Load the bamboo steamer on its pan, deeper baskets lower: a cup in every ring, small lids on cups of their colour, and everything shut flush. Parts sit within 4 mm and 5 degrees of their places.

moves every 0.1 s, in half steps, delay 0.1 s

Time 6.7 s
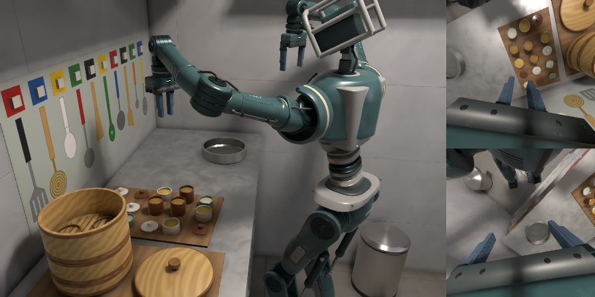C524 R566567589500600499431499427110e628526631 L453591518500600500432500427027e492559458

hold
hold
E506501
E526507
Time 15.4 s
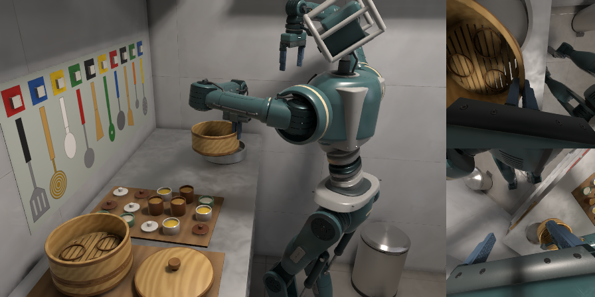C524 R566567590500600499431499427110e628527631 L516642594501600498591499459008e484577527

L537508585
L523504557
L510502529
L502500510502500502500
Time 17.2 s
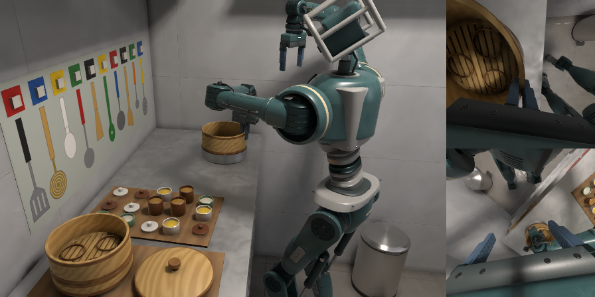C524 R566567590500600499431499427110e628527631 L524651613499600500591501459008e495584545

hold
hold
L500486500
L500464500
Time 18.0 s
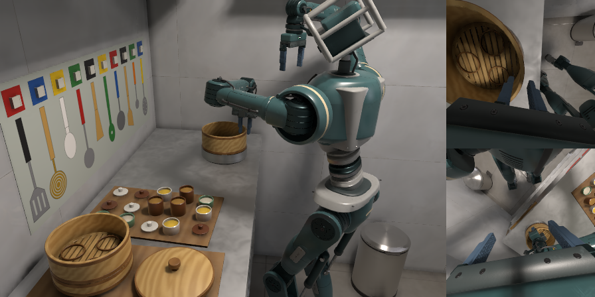C524 R566567590500600499431499427110e628527631 L524643612499600501591501459033e495579544

L453476427500512500500
L441486403500522500500
L432496391498528498500
L429504387498530498500
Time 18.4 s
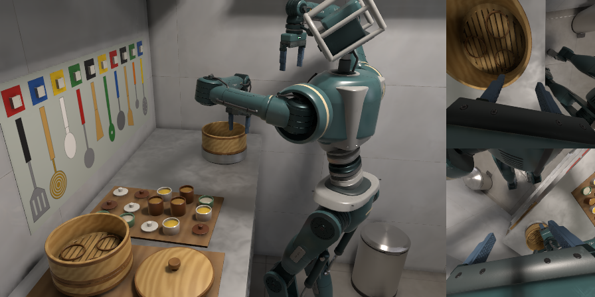C524 R566568590500600499431499427110e628526631 L515637598499600501587502451069e486575529

L431510387498530498500
L431516387498532500500
L431520387498532500500e488508372
L431524387500530498500e499510370
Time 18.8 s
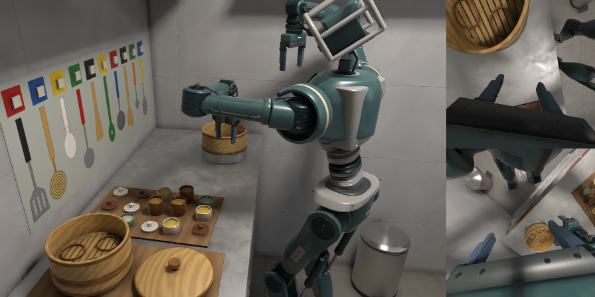C524 R566567590500600499431499427110e628526631 L503639578499600501576501435068e478577503

L432524389500530498500e510512374
L432530389498530500500
L432532391498530500500
L434534392498532500500
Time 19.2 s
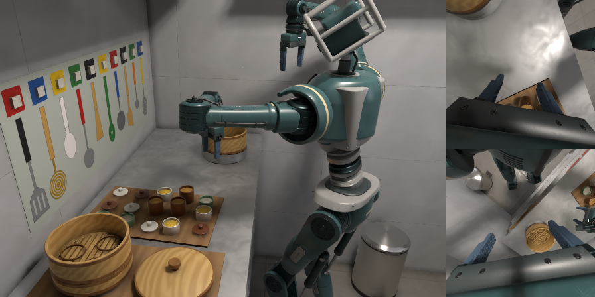C524 R566568590500600499431499427110e628527631 L486644552500600501557501418068e480580477

L435536394498530500500
L438538398498524500500
L447532415500516500500
L462524438500510500500
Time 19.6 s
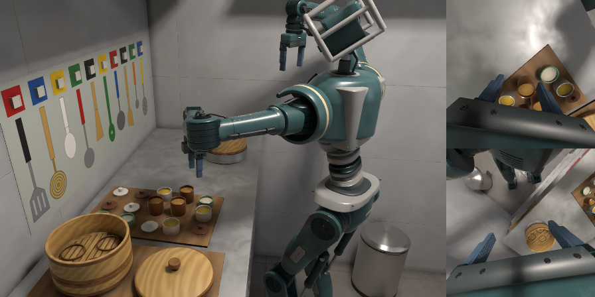C524 R566567590500600499431499427110e628527631 L474651532500600500541500409068e488584457

L477514464
L489506486498502500500
L498500498
hold
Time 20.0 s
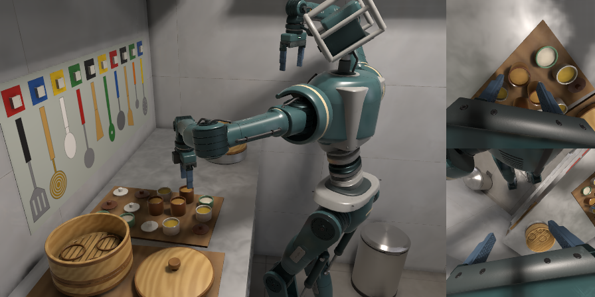C524 R566567590500600499431499427110e628527631 L467656520500600500536500407068e492585451

hold
hold
L498522502
L497546505
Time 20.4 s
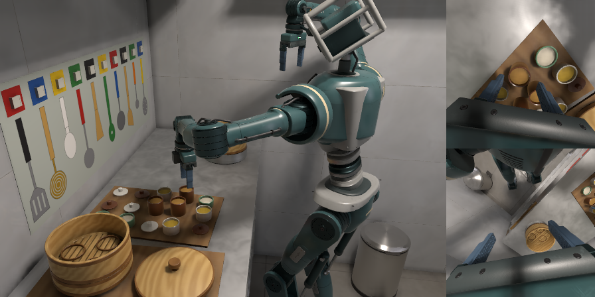C524 R566567590500600499431499427110e628527631 L467655520500600500535500406068e491585451

L499556504
L500548502502500500478e492502512
L500528500
L500510500
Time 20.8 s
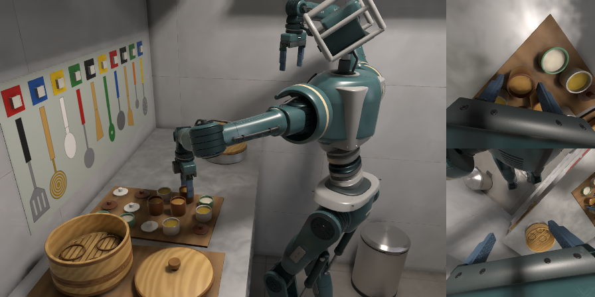C524 R566567590500600499431499427110e628526631 L467666521500600500535500406068e490586454

hold
hold
L500500498
hold
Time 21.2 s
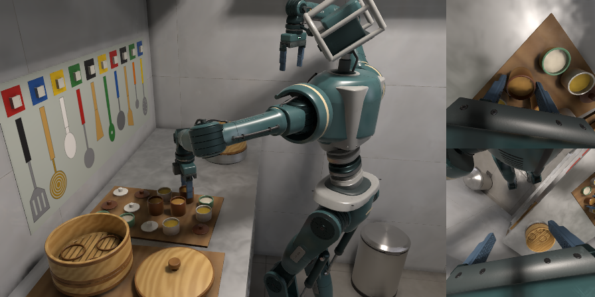C524 R566568590500600499431499427110e628526631 L467667521500600501535500406059e489586454

hold
L501478504
L504456511498502500492
L515434538500514500500
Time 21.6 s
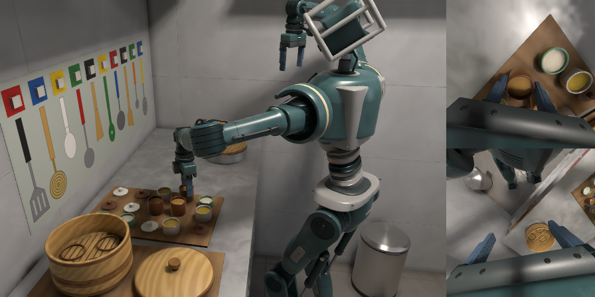C524 R566567590500600499431499427110e628526631 L467664522500600500535500406053e490586454

L529426566500528500500
L537426589500540500500
L544432600500548500500e464474578
L545440605500550500500
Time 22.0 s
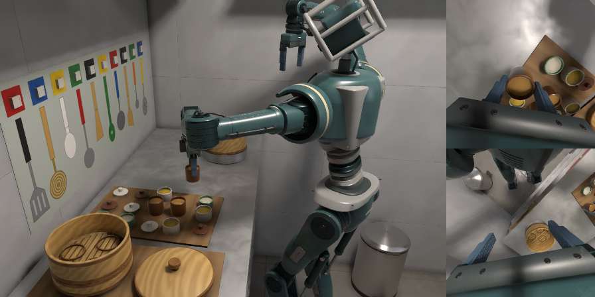C524 R566567590500600499431499427110e628526631 L473649536500600500514500401053e486583460

L547446609500550500500
L550454611500552498500
L548458613502552500500
L549462615502552500500
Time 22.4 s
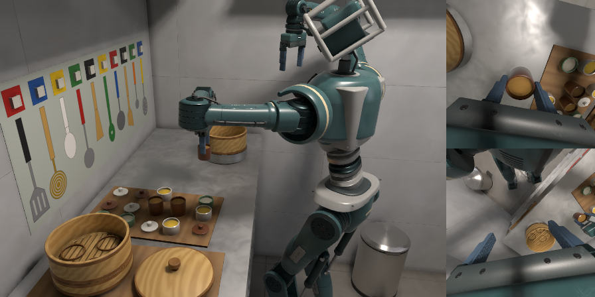C524 R566567590500600499431499427110e628527631 L482640556500600500481500402053e479578481

L551466615500552500500e501476620
L551472616500550500500
L551476616502550500500
L550486611502548500500
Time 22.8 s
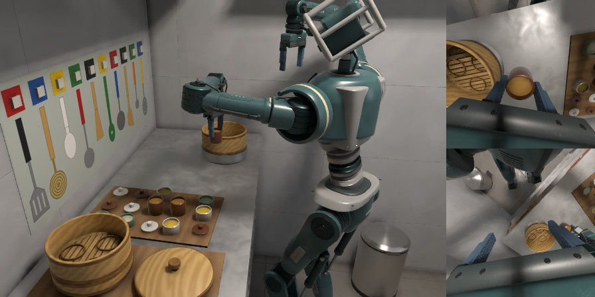C524 R566567590500600499431499427110e628526631 L492632580500600499447499415053e479574506

L544492603502544500500
L537498589500536500500
L530502574500526502500
L523506557502514502500
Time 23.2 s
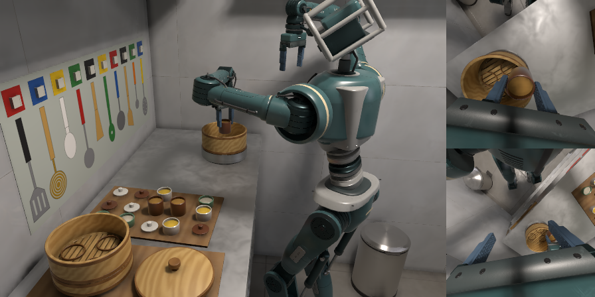C524 R566567590500600499431499427110e628526631 L503630603500600499421500438053e486574528

L519506545502506500500
L511502524
L504500509
hold
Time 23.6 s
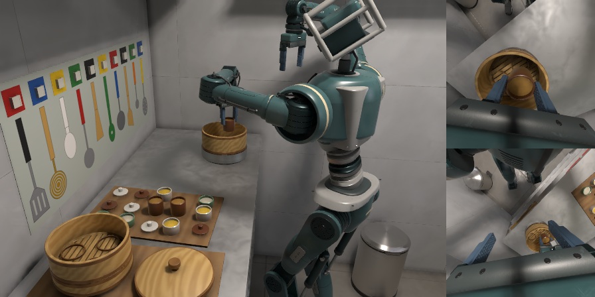C524 R566567590500600499431499427110e628526631 L507632611500600500418500442053e491575537

hold
hold
L502526498
L502556498
L502582498
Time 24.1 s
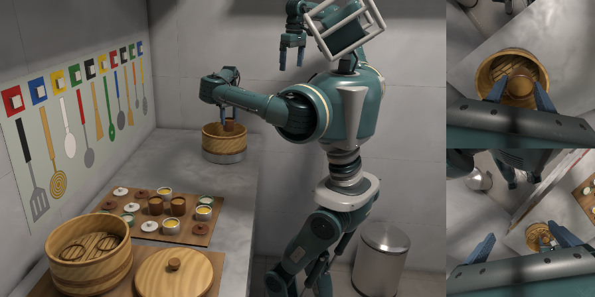C524 R566567590500600499431499427110e628526631 L506632611500600500419500442053e490576537

L502586500
L502574500
L500552500e503518506
L500534500
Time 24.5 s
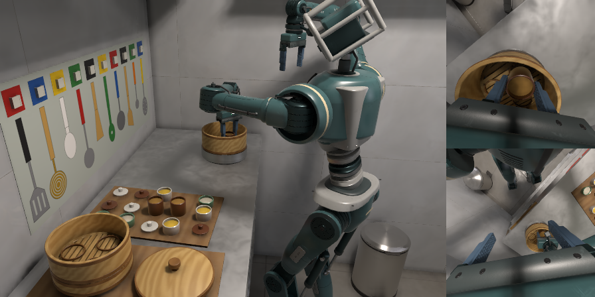C524 R566567590500600499431499427110e628526631 L507650611500600500419500442053e490584538

L502524500
L502514500
L500504500
hold
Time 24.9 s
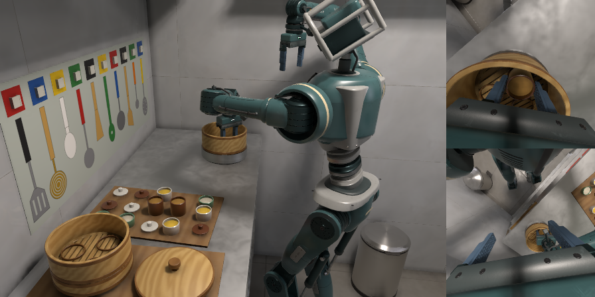C524 R566567590500600499431499427110e628526631 L507655611500600500419500442053e491586539

hold
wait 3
L500502500500500500510
L500502500500500500509
hold
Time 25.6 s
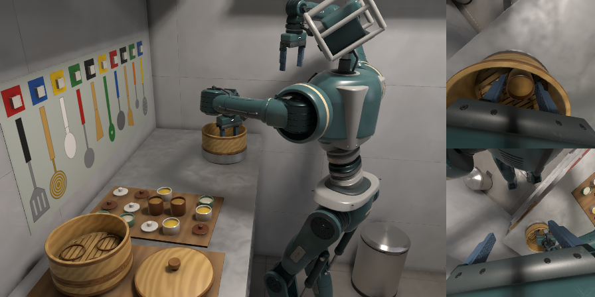C524 R566567590500600499431499427110e628526631 L507656611500600500419500442063e491586539

hold
L500486500
L500462500
L498436498500500500506
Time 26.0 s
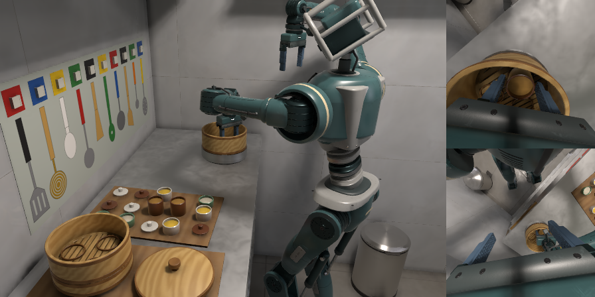C524 R566567590500600499431499427110e628526631 L507654611500600500419500442062e491586539

L497422496
L489430476500498500500
L476452439500494502500
L459476406502486502500
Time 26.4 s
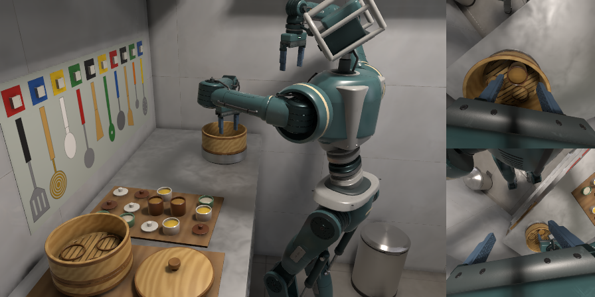C524 R566567590500600499431499427110e628526631 L506641609500600500419500442068e489579536

L449496384505480503500
L447510374505476503500
L447516372503476504500
L446520370503476504500
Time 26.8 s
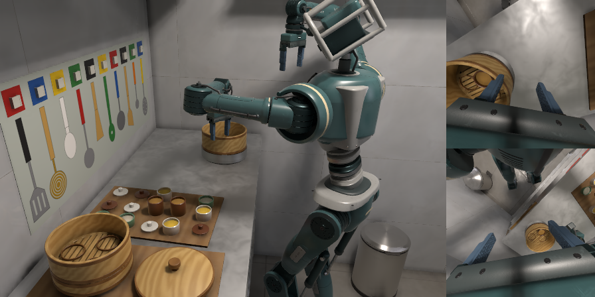C524 R566567590500600499431499427110e628526631 L495639583497600504429500430068e480577512

L446524370503474506500e498508362
L447526372503474506500e512506359
L447524374503476506500
L447526374503476506500
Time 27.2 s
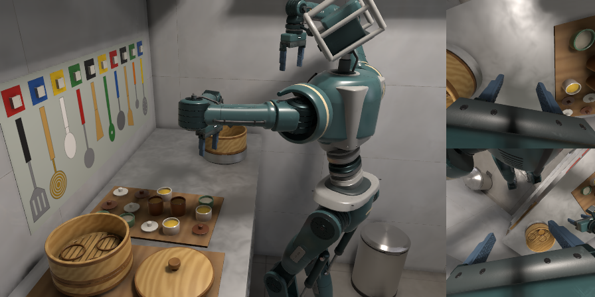C524 R566568590500600499431499427110e628526631 L484644556492600506442500418068e479578483

L445526372501474506500
L446528370501474506500
L447526372501476506500
L448526376501476506500
